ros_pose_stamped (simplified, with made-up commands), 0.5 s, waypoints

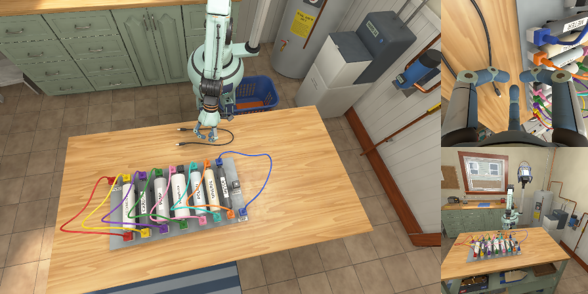R 440 -132 103, 42 -14 -90, 67 -61 41, 20, tips 0 -18 132, 15 9 133, -16 9 132. Base. Camera 884 -197 937, -42 12 -90, 19 98 4
pose: {position: {x: 0.4397, y: -0.1318, z: 0.1028}, orientation: {x: 0.884, y: 0.410, z: 0.162, w: 0.157}}
gripper: {position: 0.0196}
thumb: {thumb_x: 0.0000, thumb_y: -0.0176, thumb_z: 0.1324}
index: {index_x: 0.0153, index_y: 0.0090, index_z: 0.1328}
middle: {middle_x: -0.0157, middle_y: 0.0087, middle_z: 0.1323}
base: {forward: 0.0000, left: 0.0000, turn_left: 0.000}

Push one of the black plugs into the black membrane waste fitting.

pose: {position: {x: 0.3658, y: -0.2126, z: 0.0621}, orientation: {x: 0.795, y: 0.604, z: -0.011, w: 0.044}}
gripper: {position: 0.0202}
thumb: {thumb_x: 0.0000, thumb_y: -0.0180, thumb_z: 0.1324}
index: {index_x: 0.0161, index_y: 0.0094, index_z: 0.1323}
middle: {middle_x: -0.0164, middle_y: 0.0088, middle_z: 0.1330}
base: {forward: -0.0001, left: 0.0001, turn_left: 0.001}
